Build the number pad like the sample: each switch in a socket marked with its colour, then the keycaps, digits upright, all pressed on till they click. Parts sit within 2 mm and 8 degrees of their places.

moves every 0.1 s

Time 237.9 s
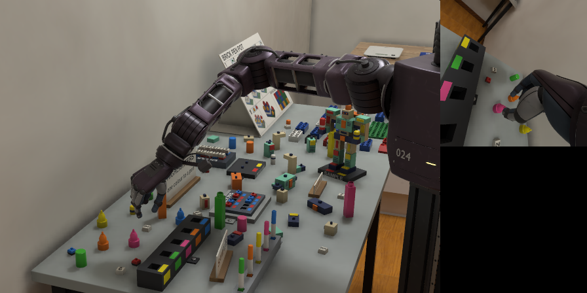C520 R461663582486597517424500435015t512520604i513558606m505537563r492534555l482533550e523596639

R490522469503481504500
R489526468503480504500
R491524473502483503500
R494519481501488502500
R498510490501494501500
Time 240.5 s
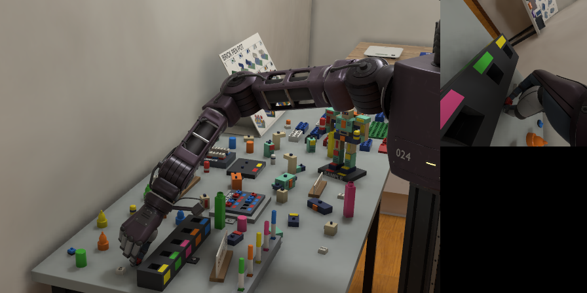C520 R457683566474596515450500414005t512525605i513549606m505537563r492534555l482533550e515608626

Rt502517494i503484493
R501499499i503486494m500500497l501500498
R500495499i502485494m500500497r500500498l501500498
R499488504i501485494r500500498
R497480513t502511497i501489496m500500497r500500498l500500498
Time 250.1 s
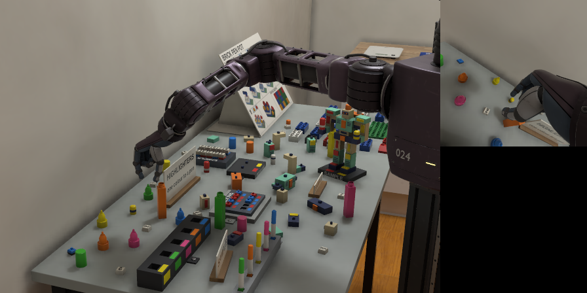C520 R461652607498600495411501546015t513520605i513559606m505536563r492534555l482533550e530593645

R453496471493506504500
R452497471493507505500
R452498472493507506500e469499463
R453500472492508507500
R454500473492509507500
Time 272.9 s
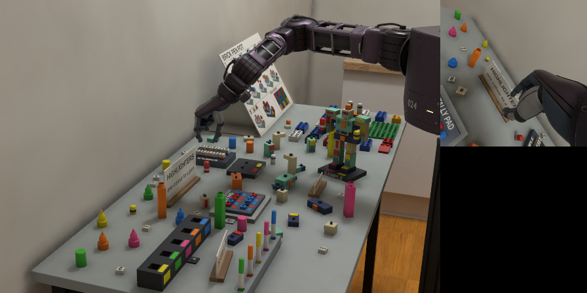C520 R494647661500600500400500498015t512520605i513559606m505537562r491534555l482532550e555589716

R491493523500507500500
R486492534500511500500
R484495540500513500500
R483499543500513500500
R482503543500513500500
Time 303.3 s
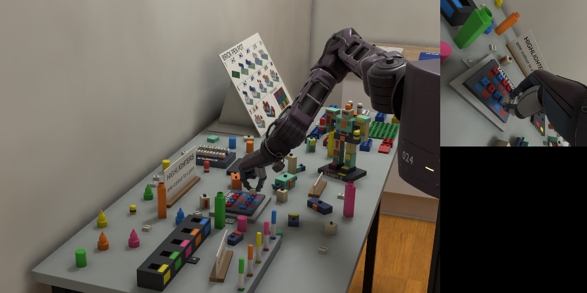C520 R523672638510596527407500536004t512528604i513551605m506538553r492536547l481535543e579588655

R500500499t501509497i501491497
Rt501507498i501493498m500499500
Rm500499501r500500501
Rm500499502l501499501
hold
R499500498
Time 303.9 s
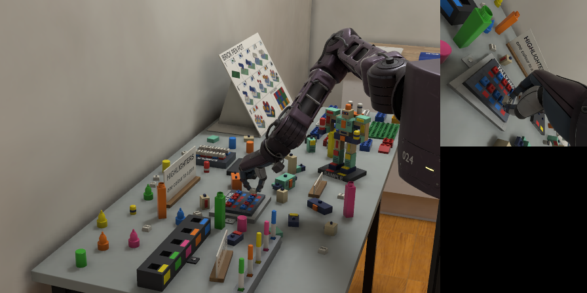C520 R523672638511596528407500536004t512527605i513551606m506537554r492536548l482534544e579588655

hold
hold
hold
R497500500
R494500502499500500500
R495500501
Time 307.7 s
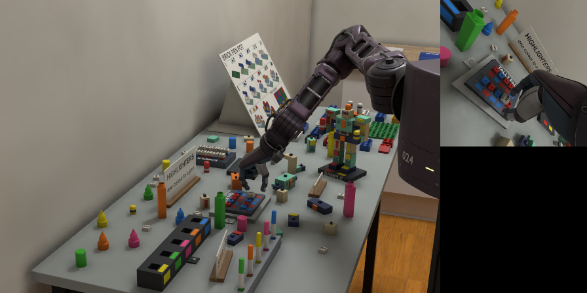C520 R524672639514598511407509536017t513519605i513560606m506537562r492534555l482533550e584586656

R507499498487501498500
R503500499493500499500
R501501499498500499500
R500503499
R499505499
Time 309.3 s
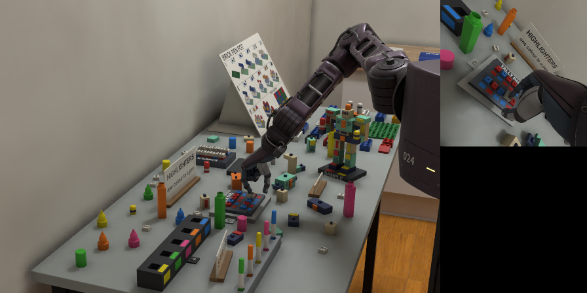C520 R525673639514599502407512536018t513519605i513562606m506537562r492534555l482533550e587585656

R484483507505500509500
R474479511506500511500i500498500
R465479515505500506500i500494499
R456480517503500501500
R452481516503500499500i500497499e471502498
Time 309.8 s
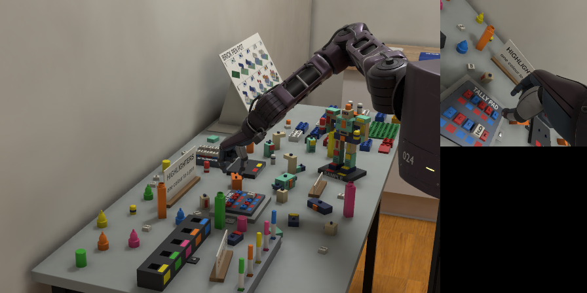C520 R510664646503599510407500536018t513519605i513561606m505537562r492534555l482533550e583584656

R452481511504500499500e470507497
R452481506504500499500
R452482499504500499500
R452483492504500499500
R454486483504501499500
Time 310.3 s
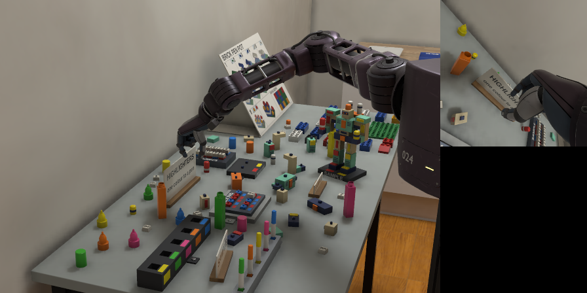C520 R482653648506598516407500536017t513519605i513560606m505537562r492534555l482533550e565588652

R456490474505501499500
R461494465505500499500
R467495459504500499500
R473498455504500499500
R479504454504500499500
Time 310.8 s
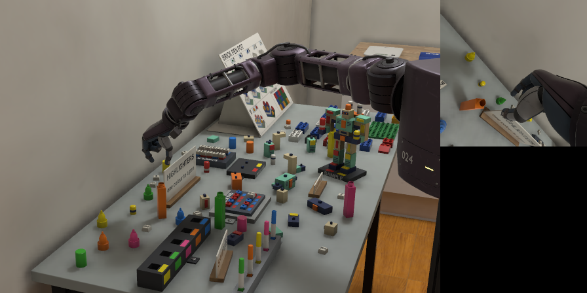C520 R463651628509597523407500537017t513519605i513560606m505537562r492534555l482533550e543593641

R484515456503500499500
R489527463502500500500
R493538468502500500500
R495544472
R496541477501500500500e484516477
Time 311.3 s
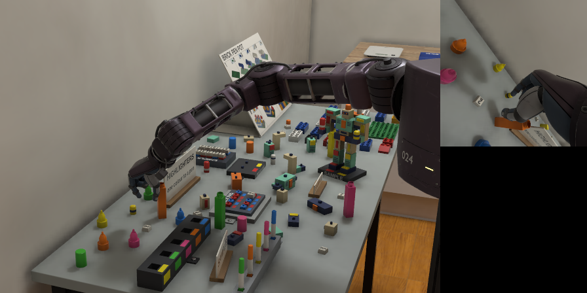C520 R458669611511596527407500537017t513519605i513560606m505537562r492534555l482533550e530602628

R498531482501500500500
R499518489
R501508495
hold
hold
hold
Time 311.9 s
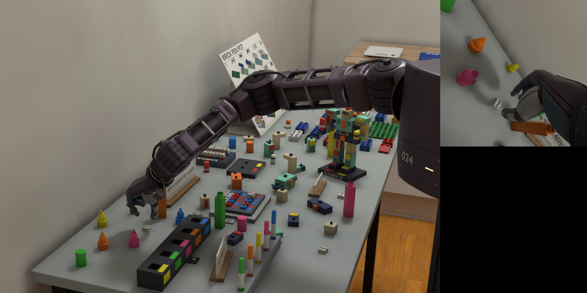C520 R458676607511596527407500537017t513519605i513560606m505537562r492534555l482533550e526606622

hold
R501499500
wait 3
R503506498500499500500
R505513497500498500500
R504516497
R502513498
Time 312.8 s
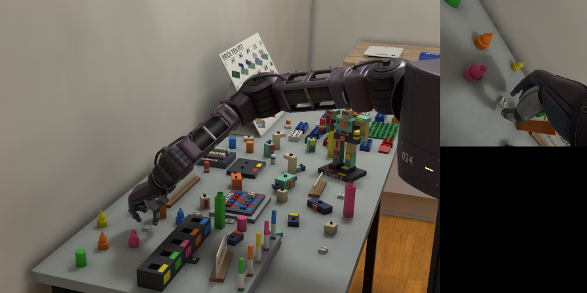C520 R459680606510596527406500535017t513519605i513560606m505537562r492534555l482533550e526607621

R501509499
R500504500
hold
R501500499
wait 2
Rt500505500i500494500
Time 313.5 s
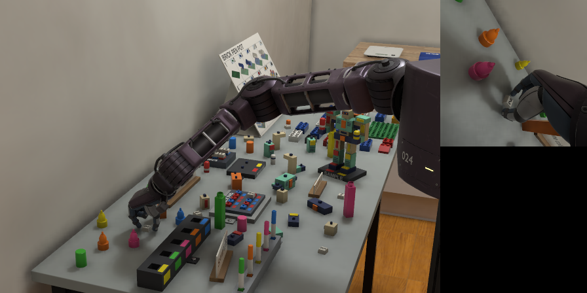C520 R459683606510596527406500535017t513519605i513560606m505537562r492534555l482533550e526609620

hold
Rt500506500i500494500
Rt500505500i500494500
Rt500505500i501494500
Rt500505500i501493500
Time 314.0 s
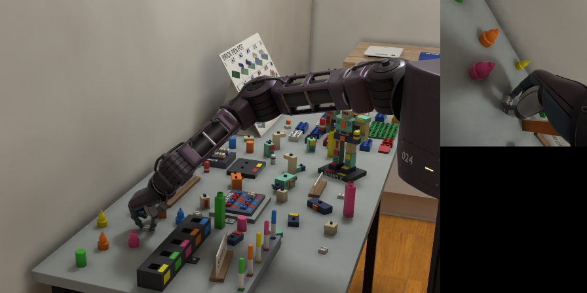C520 R459683606510596527406500535007t513525605i513552606m505537562r492534555l482533550e526609620

Rt500504499i501495499
Rt501509497i502490496m500500498r500500499l501500499
Rt502515495i503485494m500500497r500500497l501500498
Rt502516494i502485494
R501499500t502517494i502485494m500500497l501500498
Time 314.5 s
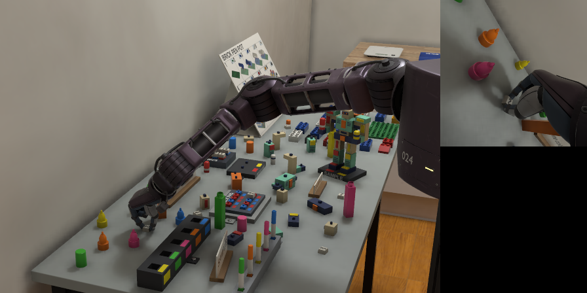C520 R459683606510596527406500535004t513527605i514550606m506537560r492534553l482533548e526609620

R501496500r500500498l501500498
R501492500500499500500t502516495m500500497r500500498
R503489499497491501500r500500498l500500498
R506488497494482501500
R508486496491474501500m500500498r500500498l500500498
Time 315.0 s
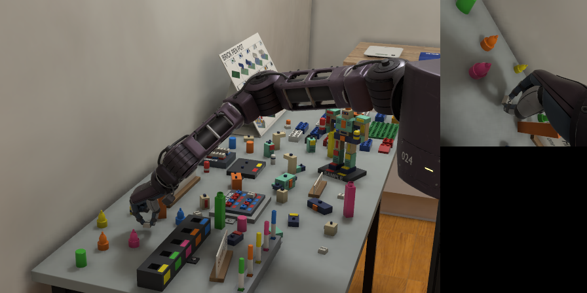C520 R459679606506597524403500523004t513527604i515550606m506537556r492534551l483533545e529606626

R509485496489469501500
R510485495487466500500
R510486494487466498500m500500498r500501498l500501499
R508487495487470497500
R506488496488474496500
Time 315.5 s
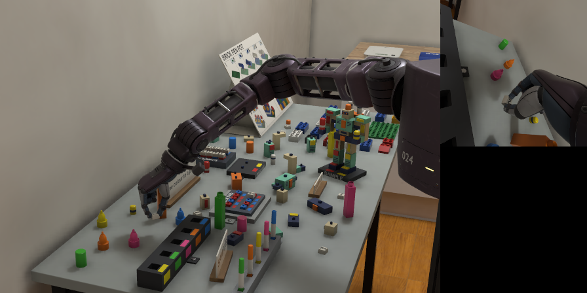C520 R464673603500600504406501466004t513527604i515550606m506537554r492534548l482534543e539599637

R506489495490475495500
R508489492491471495500t503516494m500501499r499501499l500501500
R511489489494467497500
R514489486500466503500
R517490485507469510500
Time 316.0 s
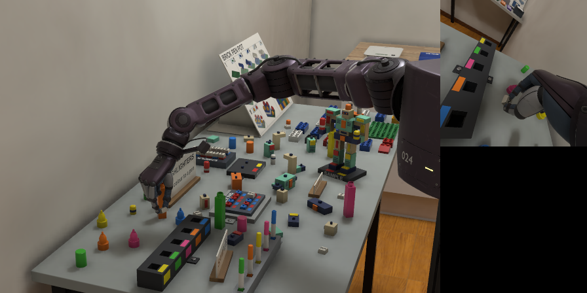C520 R469667598506600495436500423004t513527604i515550606m506538552r491535547l482535543e539600637

R519492486512475517500
R519494486512480521500
R518496487509487519500
R514498489505494513500
R507499493502498507500
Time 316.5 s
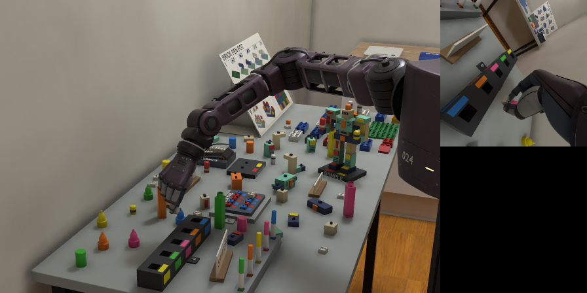C520 R476664593476597510463501407004t514527604i514550606m506538552r491535547l482535543e546596643

hold
R501500499
hold
B499498500
Rt503515495i501484494r500501500 B494492500
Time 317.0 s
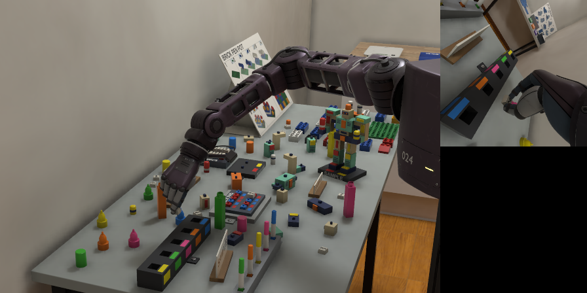C520 R477664592473596511463500407004t514527604i514550606m506538552r491535547l482535543e546596643

B486482501
B477472502
R502499503 B470463502
B466456502
B463452503
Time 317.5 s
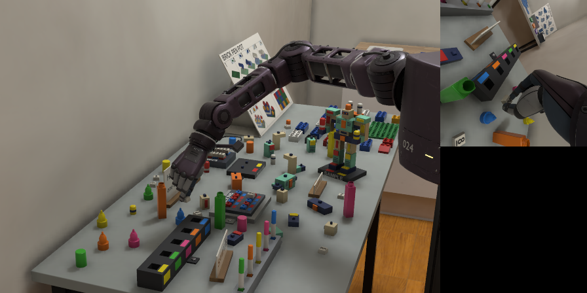C520 R482664611473596510464500407004t516527604i513550606m506538552r491536547l482535543e551596663

B461451503
B462452503
Rt500515495l500500499 B465455502
B469460502
B475468502
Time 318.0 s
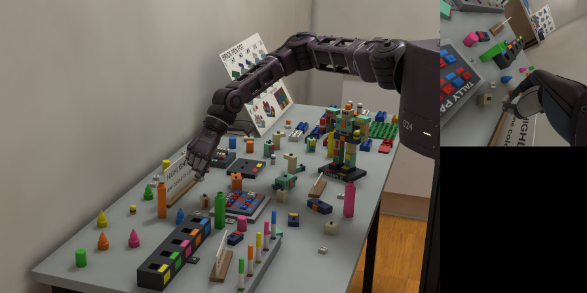C520 R489664638473596510465500406004t515527604i513550606m506538552r491536547l482535543e558596692

B482477502
B490488501
Rt499515495
hold
hold
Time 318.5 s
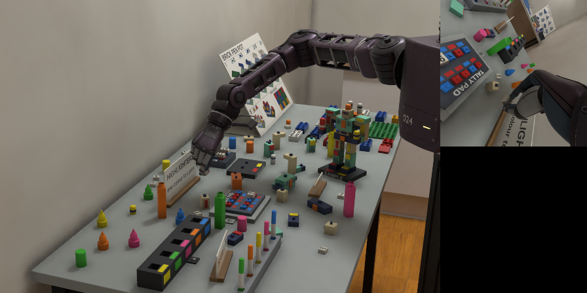C520 R491664648473596510465500406004t514527604i513550606m506538552r491536547l482535542e559596700

hold
hold
hold
hold
hold
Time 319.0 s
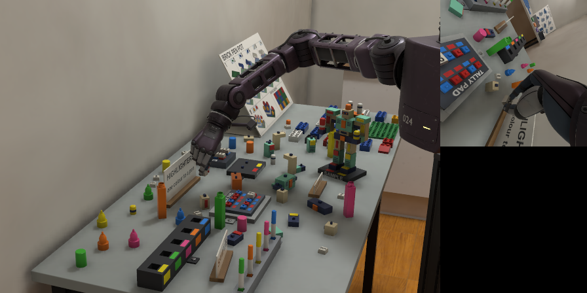C520 R491664648473596510465500406004t514527604i513550606m506538552r491536547l482535542e559596700

R504499497500491500500
R508499494500481500500
R512499492500473500500
R513500491500468500500
R514501490500466500500
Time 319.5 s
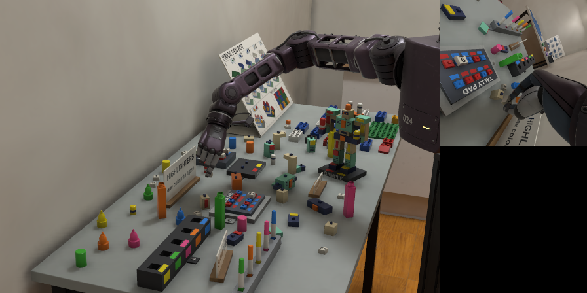C520 R495664645471596500500500400004t513527604i513550606m506538552r491536547l482535542e558597699

R514502489500465500500
R513504490500465500500
R513506490500465500500
R513508490500465500500
R513509490501466500500
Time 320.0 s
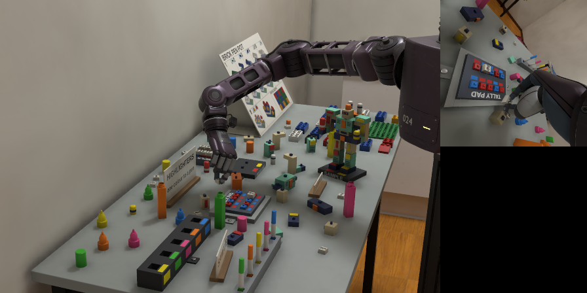C520 R502667639477596482560499420004t513527604i513550606m506538552r491536547l482535542e551602692

R513511490501466501500e482509480
R513511490500467500500e484507480
R510510492500472500500e485505481
R507508494501480500500e488501485
R504504497501490500500e493499492
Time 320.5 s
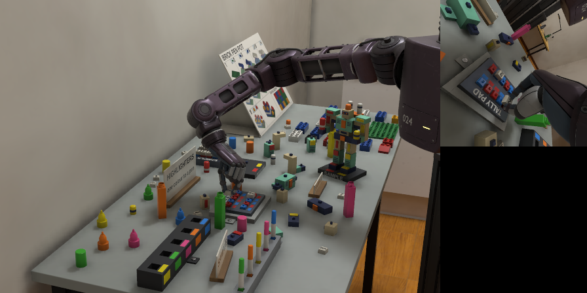C520 R508672635489596473592500461004t513527604i513550606m506538552r491536547l482535542e543605683

R502500499500497500500
hold
hold
hold
hold
R501501499
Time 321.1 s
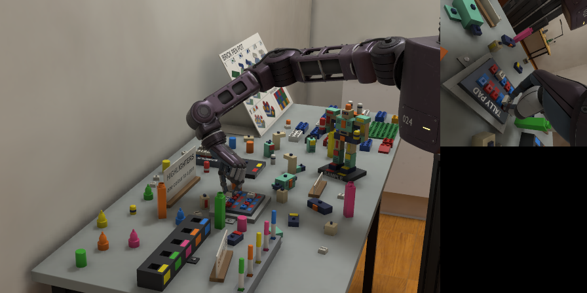C520 R508673634489596473593500464004t513527604i513550606m506538552r491536547l482535542e543605682

hold
hold
hold
R502499498501497500500e497496497
R503499498502495500500e493492494
R502501498502496500500t499515495
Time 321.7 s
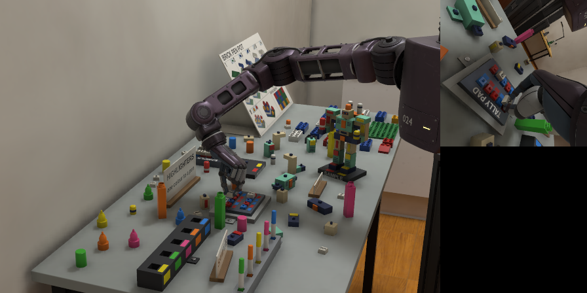C520 R509673634491596474594500467004t513527604i513550606m506538552r491536547l482535542e541604681

R501504500
R501505500e499499498
R501505500e496498496
R500503499t503515496
R501502499
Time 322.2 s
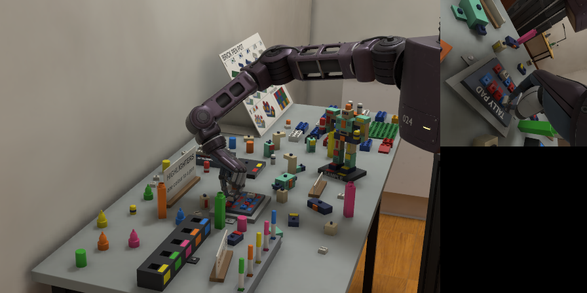C520 R509675634491596474595500468003t511528604i513550605m506538552r491536547l482535542e540603679

hold
hold
hold
Rt502508498i501492498
Rt500499500i500499500
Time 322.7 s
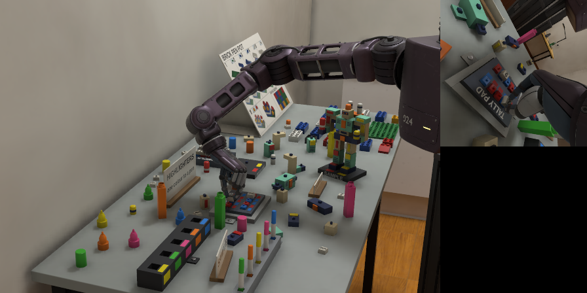C520 R509675634491596474595500468004t511527605i513550606m506538552r491536547l482535542e540603680

Rt500498500i500502500
Rt500496500i500504500
Rt501491499i500510499m500500502r500500501l500500501
Rm500497504r500500503l500499502
Rt502496500i500506500m500500505r500499504l501498505
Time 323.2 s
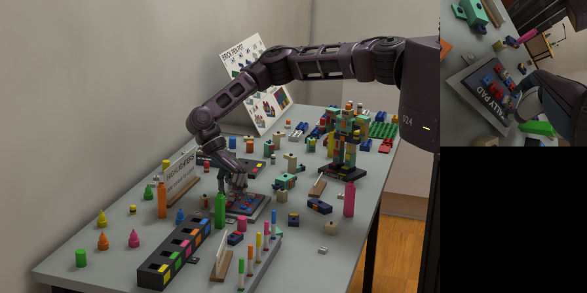C520 R509676634491596474595500468017t511518604i513559605m506536555r491536549l482534544e540603679

Ri499501500m500500505r500498506l500499503
R501496499m500500505
R501489499i500499500m500500504l500500501
R500487499503500501500m500499503r500500502
R497492500509501501500m500500502l501500501e496490496
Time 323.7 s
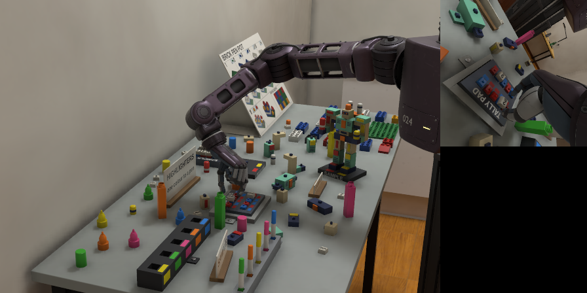C520 R509673634491597476595501468017t513518605i513560605m506537561r492534554l482533547e540602680

R495497501513503501500l500500501e492489491
R494499500514503502500l500500501e490489488
R494499500514503502500l500500501e491487487
R494499500514503502500l500500501e490488485
R495501501511502501500l501500501e493491487
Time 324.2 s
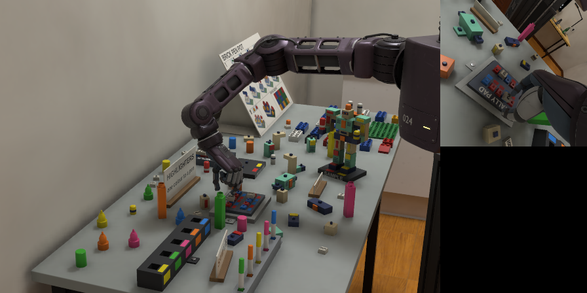C520 R505672635487599500593512465017t513518605i513560605m506536562r492534555l482533548e536595674

R498503501
R500505500l501500501
R502508500l500500501
R501511500
R500514500
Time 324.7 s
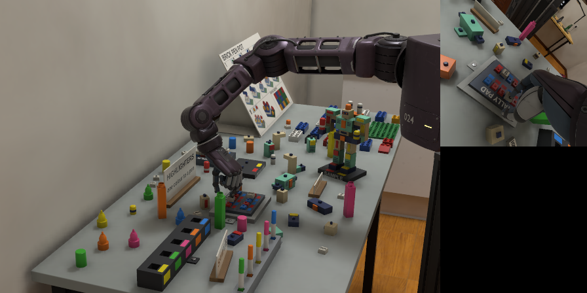C520 R505674635488599505593513465015t513518605i513556604m506536562r492534555l482533550e534596671

R499514500501500501500i499504501
R497514501i499506502
Ri499508503
Ri499509503
Ri498511504
R498507501i498512504
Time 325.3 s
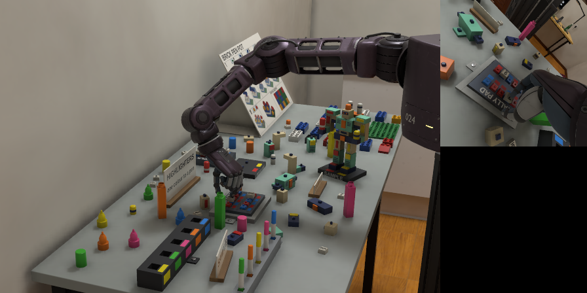C520 R506674635488599505593513465014t513518605i514554603m506536562r492534555l482533550e534596671

R501497500i498513504
R501490502498504498500i498514502
R499485509495511491500e501494504
R496482517494518489500i500499499e501488503
R493481523496524494500i501493499e506489513
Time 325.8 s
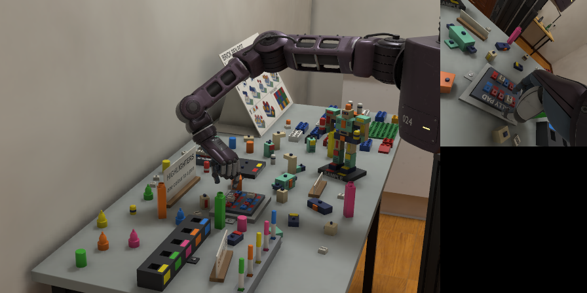C520 R504668640499600500585501447020t513518605i512566606m506536562r492534555l482533550e535593673

R492482526499528498500i501493499e515492524
R493486528500529500500e517495527
R494490525500526500500
R495494520500521500500i500499500
R497497512500514500500
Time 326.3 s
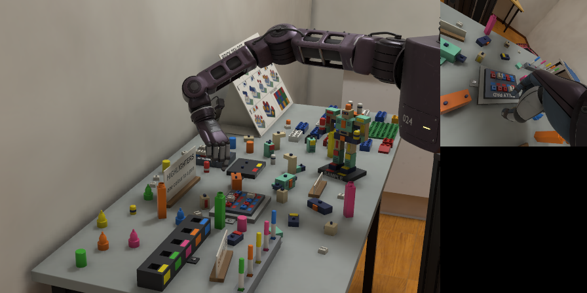C520 R501662653500600500553500415017t513518605i512560606m506536562r492534555l482533550e543590685

R499499505
hold
R501500500501500501500
hold
R501499499
